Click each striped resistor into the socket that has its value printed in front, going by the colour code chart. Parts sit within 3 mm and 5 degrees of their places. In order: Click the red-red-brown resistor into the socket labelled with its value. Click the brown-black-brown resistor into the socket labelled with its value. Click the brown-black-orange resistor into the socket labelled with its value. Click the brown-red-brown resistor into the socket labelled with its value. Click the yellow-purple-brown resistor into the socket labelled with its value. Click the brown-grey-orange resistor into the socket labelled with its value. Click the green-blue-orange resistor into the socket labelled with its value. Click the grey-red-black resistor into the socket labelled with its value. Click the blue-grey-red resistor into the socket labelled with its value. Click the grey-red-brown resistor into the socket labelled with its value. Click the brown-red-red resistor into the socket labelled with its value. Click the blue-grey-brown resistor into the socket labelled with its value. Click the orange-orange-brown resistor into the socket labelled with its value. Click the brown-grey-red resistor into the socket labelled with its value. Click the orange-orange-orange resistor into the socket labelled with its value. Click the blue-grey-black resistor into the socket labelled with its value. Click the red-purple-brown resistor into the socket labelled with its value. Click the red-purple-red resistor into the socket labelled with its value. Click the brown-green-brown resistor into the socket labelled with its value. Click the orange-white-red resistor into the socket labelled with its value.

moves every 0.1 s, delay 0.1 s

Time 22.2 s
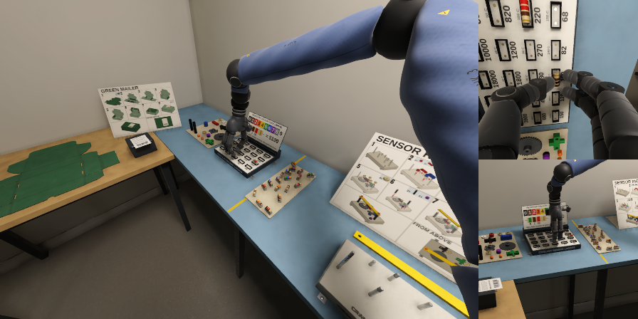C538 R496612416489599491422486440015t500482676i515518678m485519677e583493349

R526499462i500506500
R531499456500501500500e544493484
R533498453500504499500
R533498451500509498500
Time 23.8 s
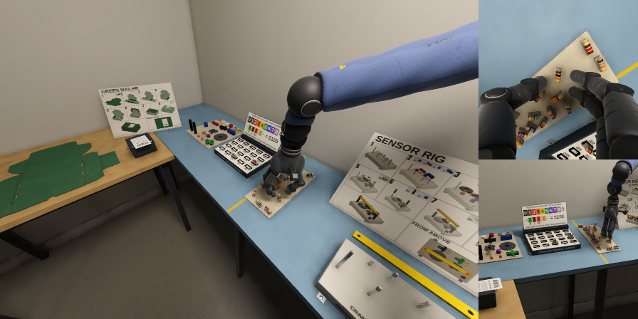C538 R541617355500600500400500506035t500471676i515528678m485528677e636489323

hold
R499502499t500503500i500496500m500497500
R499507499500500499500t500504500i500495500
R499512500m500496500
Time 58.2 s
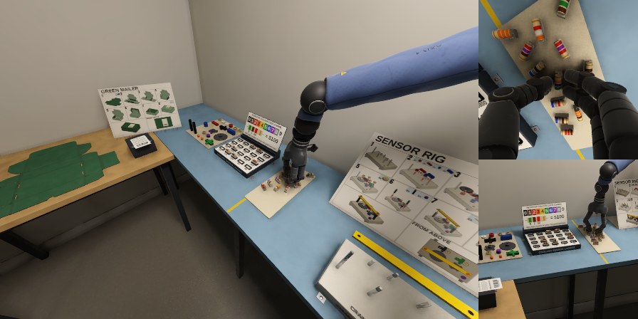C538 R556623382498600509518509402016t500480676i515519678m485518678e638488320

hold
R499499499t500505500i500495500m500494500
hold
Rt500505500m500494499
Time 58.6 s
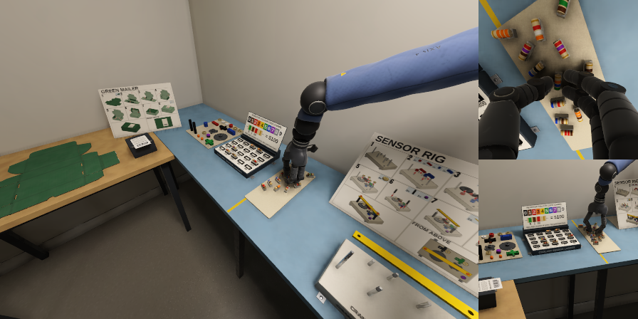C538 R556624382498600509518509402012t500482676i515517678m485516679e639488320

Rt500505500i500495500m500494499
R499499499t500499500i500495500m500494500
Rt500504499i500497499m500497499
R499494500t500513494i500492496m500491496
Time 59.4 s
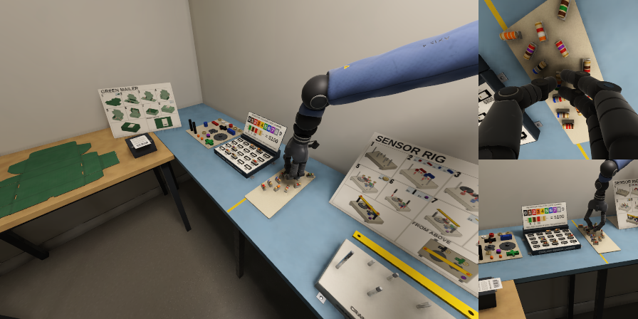C538 R555616383498600509515509402002t500487676i515512678m485511678e638484318

R480481527499518499500
R473490538498524499500
R467495545499527500500e457507534
R465498548499528500500e454510535
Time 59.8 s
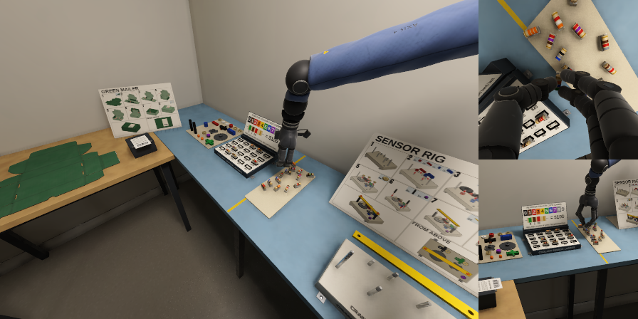C538 R547611396501600507488507401002t500487676i515512678m485511678e628483325

R464499548500528500500e452514535
R464499549500528500500
R464499549500528500500
R464499549500527500500
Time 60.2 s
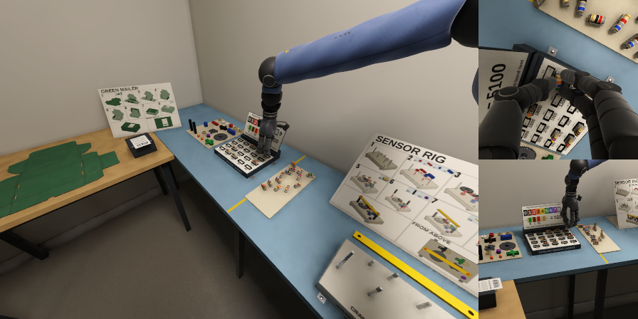C538 R532611416503600504449505414002t500487676i515512678m485511678e608488339

R464499549500524500500
R465499549501517499500e439520524
R465499549501510499500e435520521
R465499547e434521517
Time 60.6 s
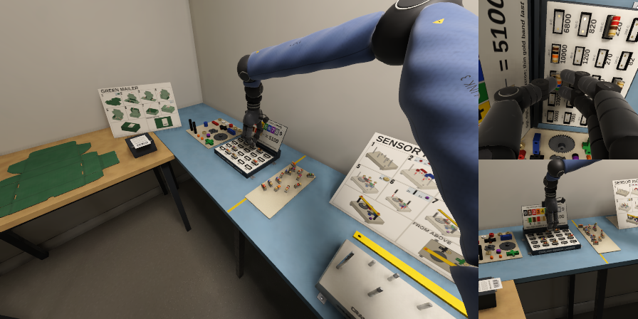C538 R518611437504600501425504434002t500487676i515512678m485511678e583496350

R468500545e434524514
R474504537502500500500
R481507527
R490508514
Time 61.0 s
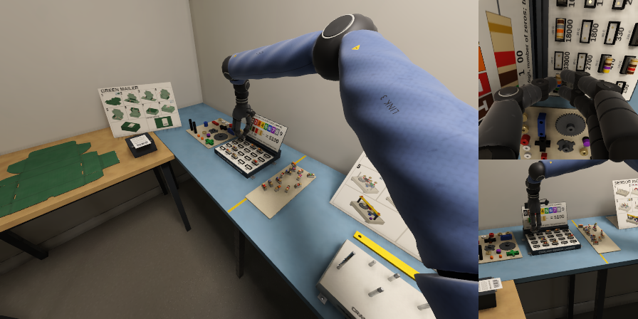C538 R505613456504600501423504436002t500487676i515512678m485511678e553507357

R496507505
R500503500
hold
R500499499
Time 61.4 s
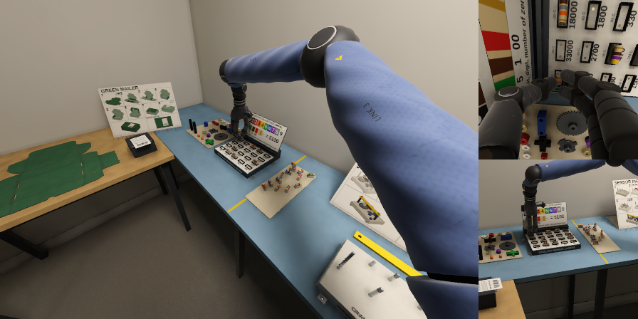C538 R504615457504600502424505435002t500487676i515512678m485511678e551509357

hold
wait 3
R500499498
hold
hold
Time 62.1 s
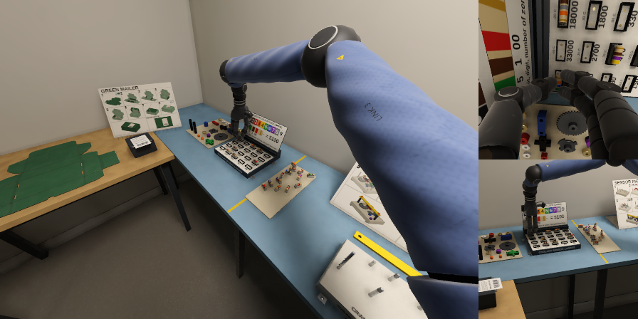C538 R504615457504600503424505435002t500487676i515512678m485511678e552509357

hold
R498499499500494500500
R497499499500490500500
R497501500500493500500
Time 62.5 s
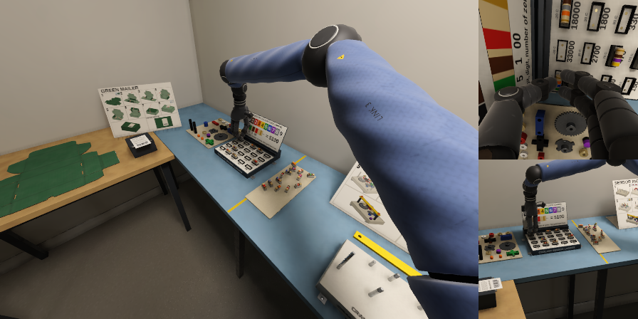C538 R503616457504600503429505430002t500487676i515512678m485511678e552508357

R498503500
R499505500
R500505499
R499508499
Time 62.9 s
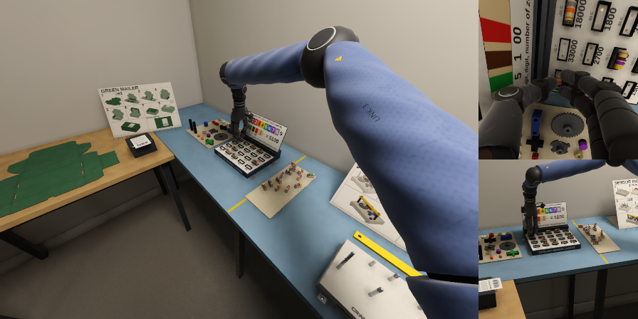C538 R503617458504600503430505428002t500487676i515512678m485511678e551510358

R499513499
R499517499
R499520499
hold
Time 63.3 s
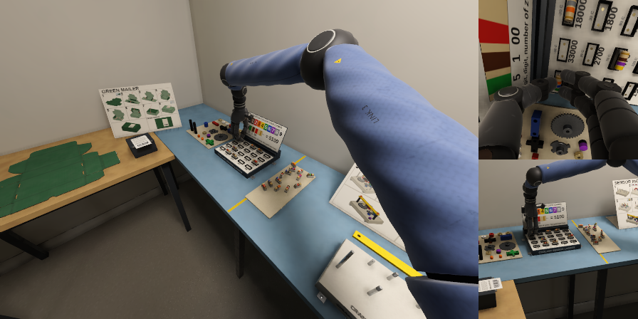C538 R503618459504600504430505429002t500487675i515512677m485511677e551511359

hold
R499511499
R499504499
R499499499
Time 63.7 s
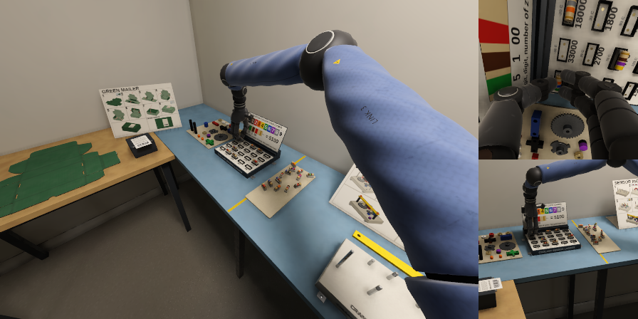C538 R503618459504600503430505428002t500487675i515513677m485511677e551511359

R499496499
R499496499
R499496499
hold
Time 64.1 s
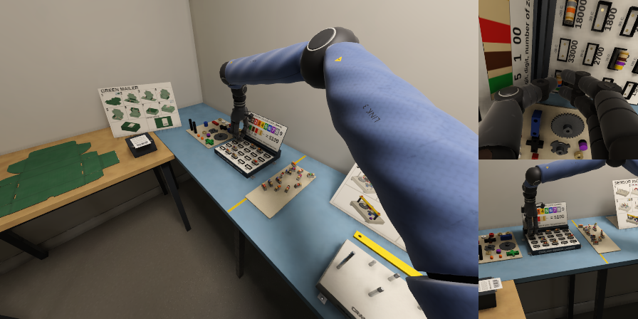C538 R503617458504600503430505428002t500488675i515513678m485511678e551510358

hold
R499497499t500511495i500491496m500490496
Rt500501500i500501500m500500501
R499493499t500499500i500502500m500502500
R500488498t500498500i500502500m500503500
R504485492t500496500i500503500m500504499
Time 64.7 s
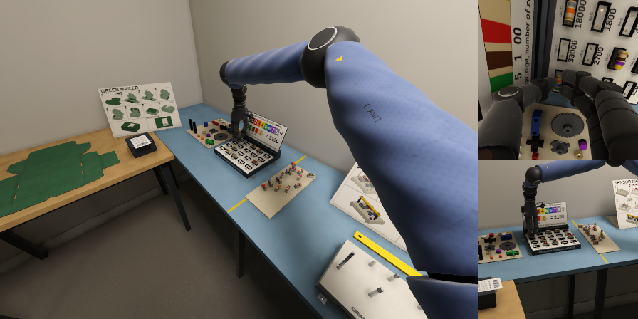C538 R503616458504600503430505428004t500487676i515514678m485513679e552509357

R509486484t500495500i500504500m500506500
R518490472500503500500t500496500e535482494
R525495461500508500500t500497501
R531497454499517500500
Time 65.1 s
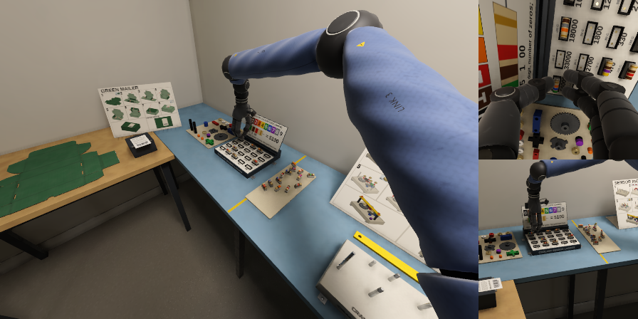C538 R507611451504600503429505430013t500482676i515518678m485518678e561502355

R533499451499525501500e561494490
R534499450498530501500t500499500e556489485
R533499450498533501500e554492484
R533499449498534501500e553495482
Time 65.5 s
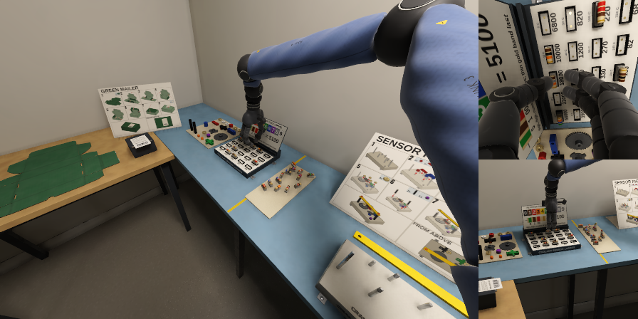C538 R521611432504600502410505456016t500480677i515519678m485519678e587496349

R533499450499534501500e550491478
R534499449499534501500e551495477
R533499449499535501500e554503477
R533501451499534502500e554510477
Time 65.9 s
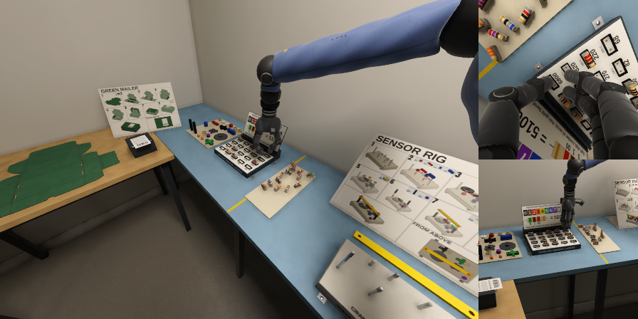C538 R535611411503600501400503504016t500480677i515519678m485519678e611491340

R530503454499533502500e546504475
R525508462499529501500e532497478
R518512471499523500500e522502486
R509512485499513500500e513508496
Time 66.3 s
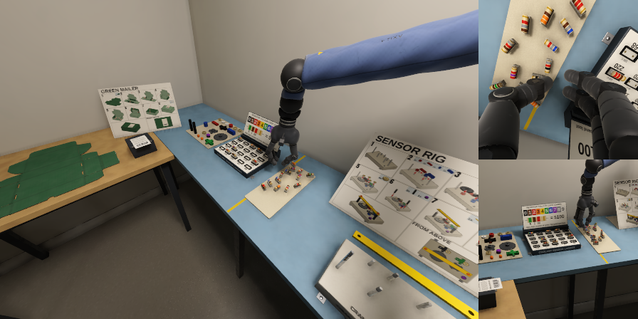C538 R548613392500600501413500549016t500480677i515519678m485519678e630492329

R503510494
R500505499499501500500
R499501499
hold
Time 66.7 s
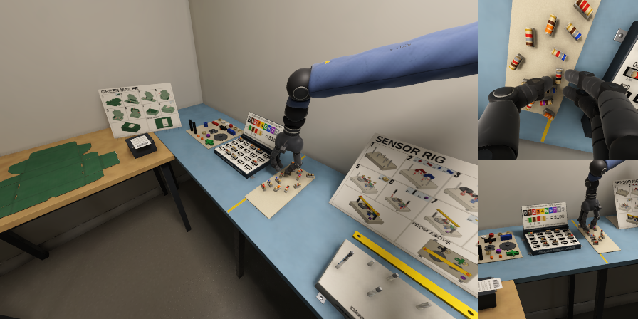C538 R551618388500600499419500559016t500480677i515519678m485519678e633494328

hold
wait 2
R498499500
hold
hold
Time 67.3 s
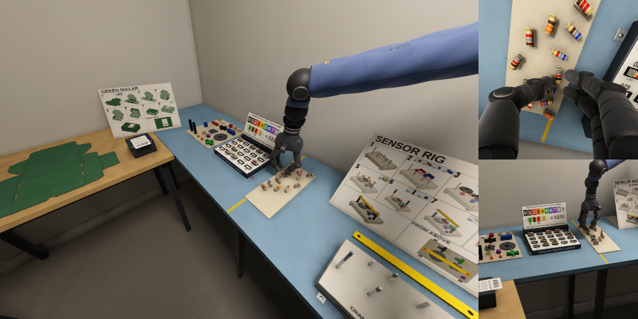C538 R550618389500600499419500559016t500480677i515519678m485519678e633494328

hold
R499503499500499500500
R498508499
R498512499500499500500
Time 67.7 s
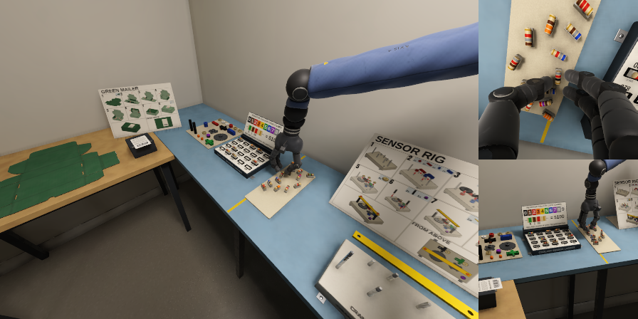C538 R550619389500600499419501558016t500480677i515519678m485519678e633495329

R499513499
R499510499
R499505499
R499501499
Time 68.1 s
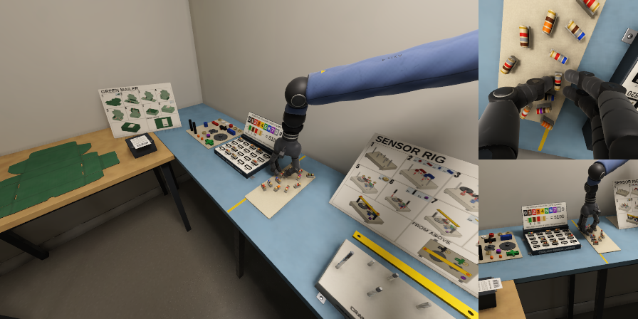C538 R550624388500600499418500558016t500480677i515519678m485519678e633498330

hold
R499499499
hold
Rt500504500i500496500m500495500
R499499500t500505500i500495500m500494500
R499500500t500505500m500494500
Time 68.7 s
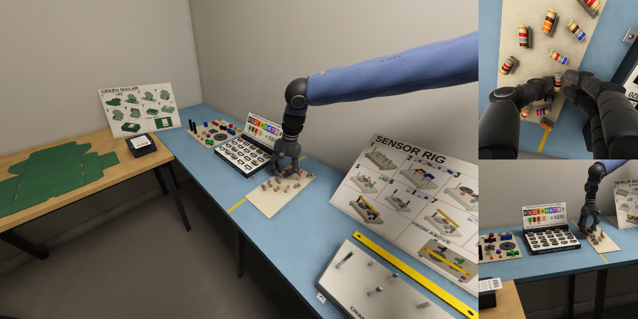C538 R550624388500600499418500558013t500482677i515517678m485517678e633499330

Rt500505500i500495500m500494500
R499499499t500501500i500499500m500499500
Rt500509496i500494497m500493497
R499499499t500517491i500487494m500486493
R499494499t500523488i500482492m500481491
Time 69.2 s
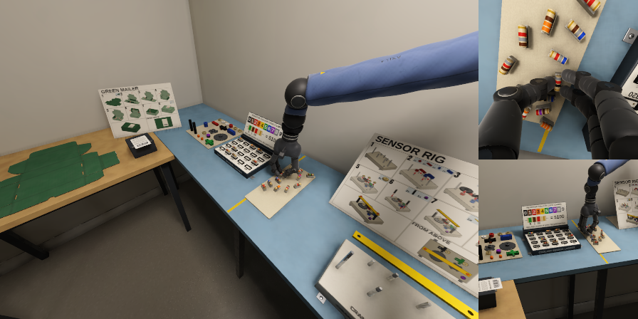C538 R550624388500600499418500558006t500485677i515514678m485513679e633499331

R498487499500499500500
R493479501500494500500t500519491i500484493m500484493e494487497
R485474504500487500500t500515494i500488495m500488495e486483500
R474474510500479500500e477483506
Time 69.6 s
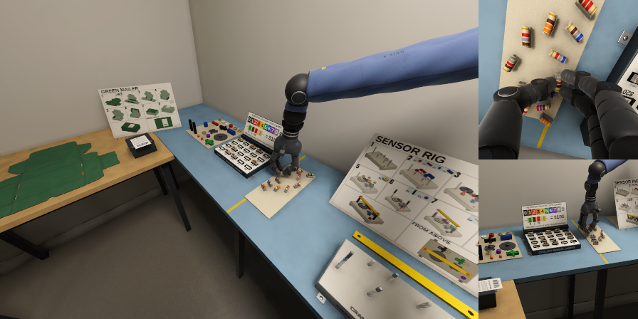C538 R548619389500600499415500553003t500486676i515513677m485512678e630493330

R465479513500472501500e470485511
R458488515500467501500t500517492i500486494m500486494e463489516
R455494516500466501500t500520490i500484493m500484493e460493518
R454499517500466501500t500522489i500482492m500482492e458495518
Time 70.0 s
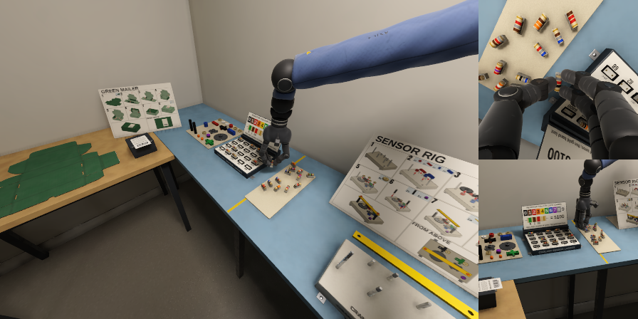C538 R536612394499600499402499519004t500486676i515513678m485512678e620488334

R455499517501466501500e458496517
R455499516501466502500e457497516
R456499516500467502500e457497514
R462499514500469501500e460498511
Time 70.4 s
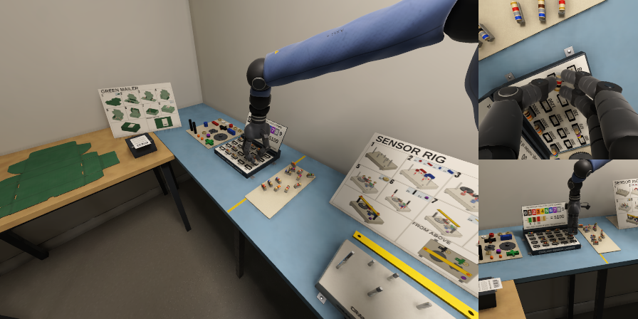C538 R515611402498600498407497464003t500487676i515513677m485512678e596485342

R470500511500474501500e467499508
R482504506500484501500
R491507502501492501500
R497509500t500519491i500484493m500484493
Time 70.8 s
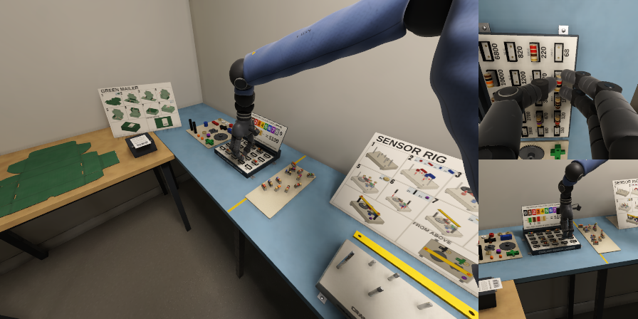C538 R505612406498600496423496437003t500487676i515513677m485512678e587484344

R499508499t500515493i500488495m500488495
R499504499500500500500
hold
hold
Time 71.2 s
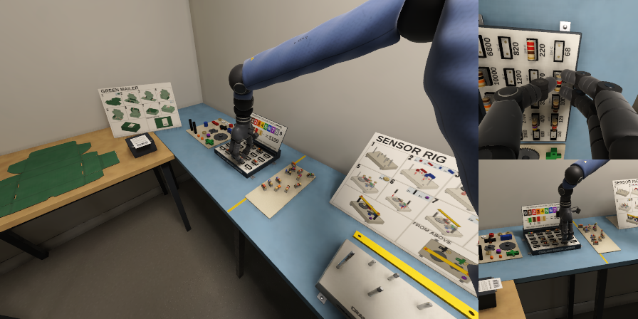C538 R504616406498600497424496435004t500486676i515513678m485512678e586486345

R499499499
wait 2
R499500500500496500500
R499501501499493501500
R499503502499494501500
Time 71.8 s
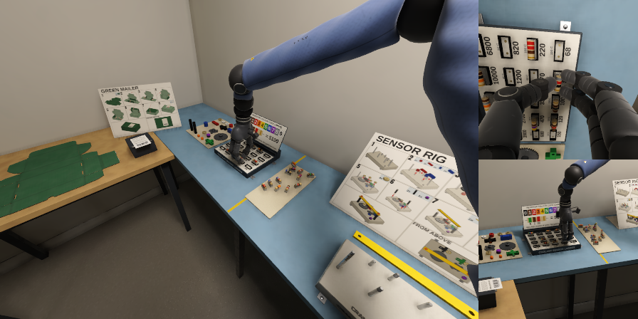C538 R504616407498600497426496433004t500486676i515513678m485512678e586486345

R498504501500498500500
R498505500
R499505499i500486494m500486494
R499508499t500518491i500485493m500484493
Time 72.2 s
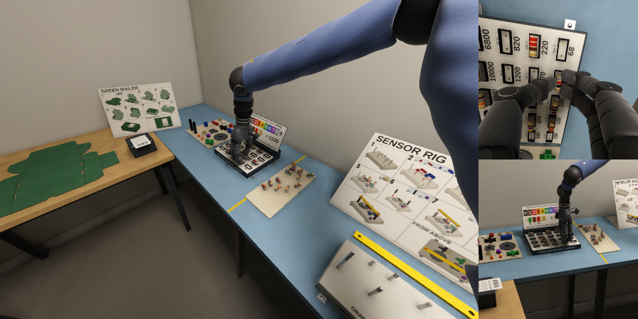C538 R504618407497600496429495430004t500486676i515513678m485512678e585487346

R499513499t500520490i500483492m500482492
R499516499t500522489i500483493
R499518500
R499519500t500521490
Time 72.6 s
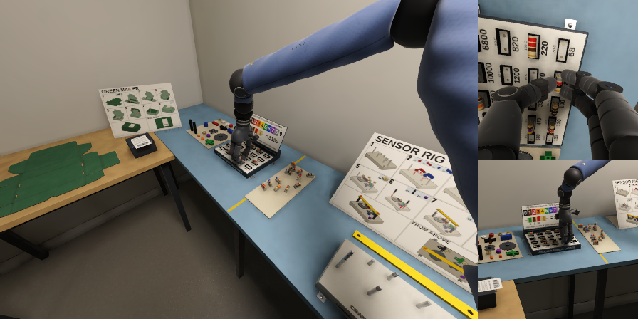C538 R504619408497600497429495430003t500487675i515513677m485512677e586489347

R498517499
R498510499e497504503
R498503499e497499500
R498499499
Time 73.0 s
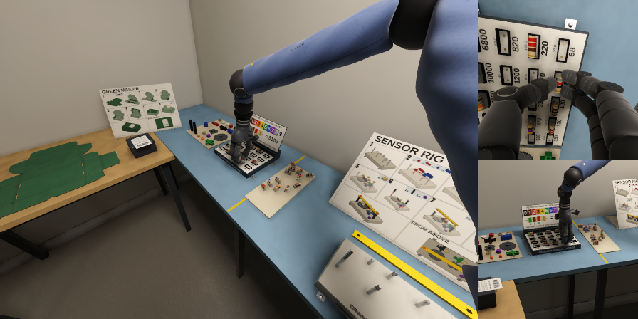C538 R504619408497600496429495430003t500487675i515514677m485513677e585488347

R499495499
hold
R498496499
hold
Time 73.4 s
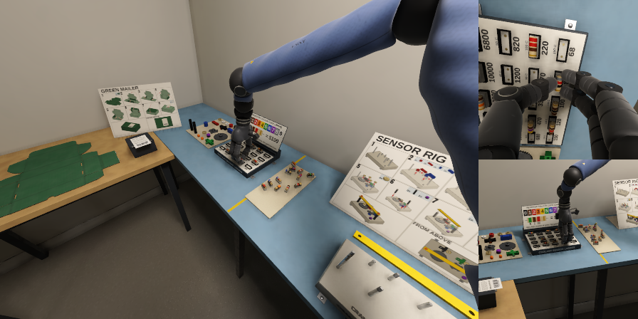C538 R504618407497600496429495430003t500487675i515514677m485513678e585487346

hold
R498497500t500511495i500491496m500491496
Rt500501500i500501500m500500501
R499493500t500499500i500502500m500502500
R500488499t500498500i500502500m500503500
R506483494t500497499i500503499m500503499
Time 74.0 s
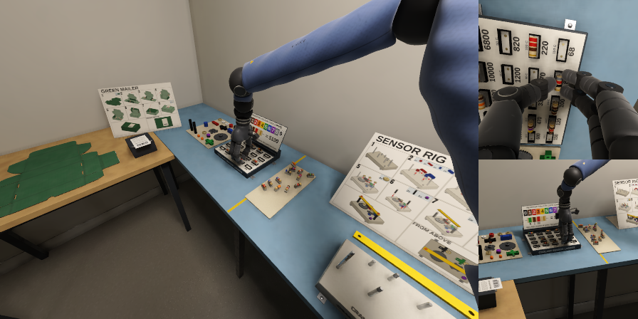C538 R504617407497600496429495430006t500486676i515515678m485514679e586486345

R514483488t500496500i500502500m500504500
R527488481t500496501i500502501
R538495474i500501501m500502500e538492484
R546498469500501500500i500501500e545493480
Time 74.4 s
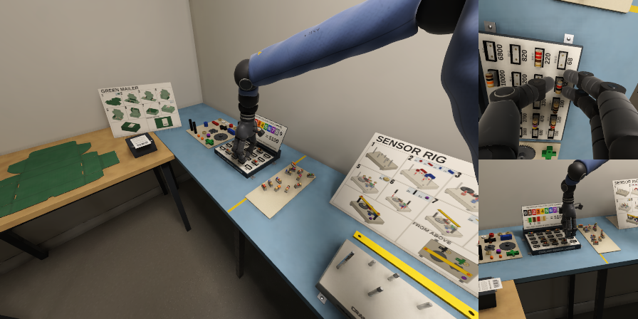C538 R512611402497600497429496430014t500482676i515518678m485518678e598481339

R548499467500503500500t500499500m500501500e548496478
R548499466500507499500t500499500e548498476
R547499467501512498500e545499476
R540500471501515497500e538501479
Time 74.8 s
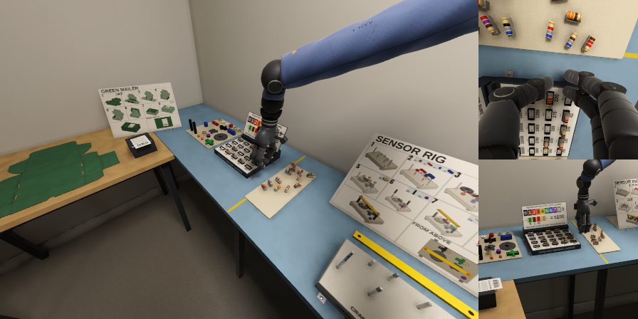C538 R530611390497600498425496434016t500480676i515518678m485518678e614479331

R532502477500515497500e529503484
R519508486500510498500e516507494
R508512493500505499500e507508501
R501512498e501508505
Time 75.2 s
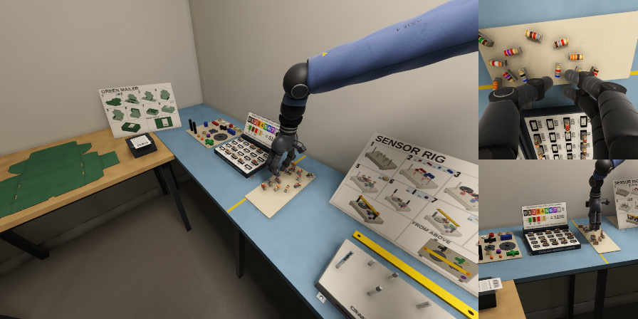C538 R545613380499600500414499449016t500480676i515519678m485519678e627480324

R500509499e500508505
R499504499
hold
hold
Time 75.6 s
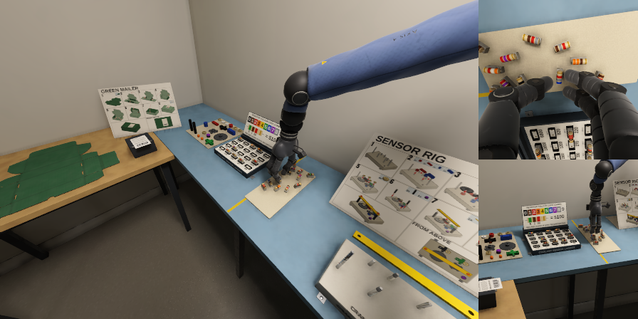C538 R545617380500600499413499450016t500480676i515519678m485519678e627482325

R500502500498500503500
R500507501496500506500
R500511500496500506500
R499512499497500504500
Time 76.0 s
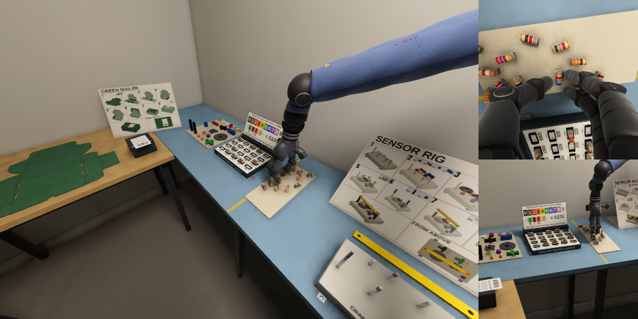C538 R546620380494600496413493450016t500480676i515519678m485519678e630485325

R499508499
R498505499
hold
hold
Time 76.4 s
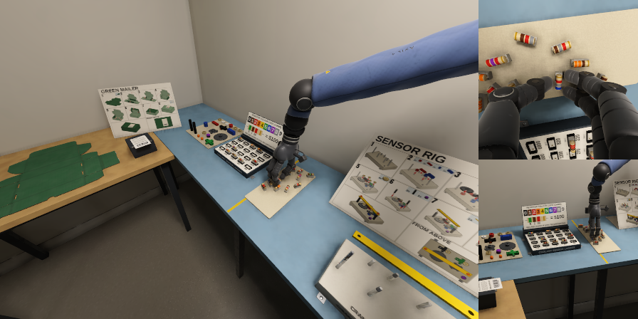C538 R545624380492599494414490451016t500480676i515519678m485519678e632489326

hold
Rt500505500i500496500m500495500
R499500500
Rt500505500i500496500m500495500
Rt500505500i500496500m500495500
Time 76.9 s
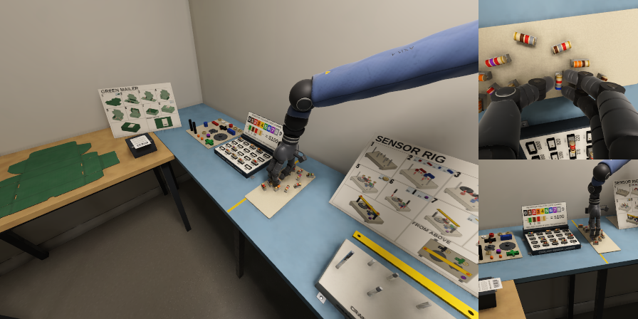C538 R545624380492599494414490451010t500483676i515516678m485516678e632489326

Rt500500501i500496500m500499500
R499498499t500501500i500499500m500498499
R499494499t500509495i500494497m500492496
R499488500t500519491i500488495m500486494
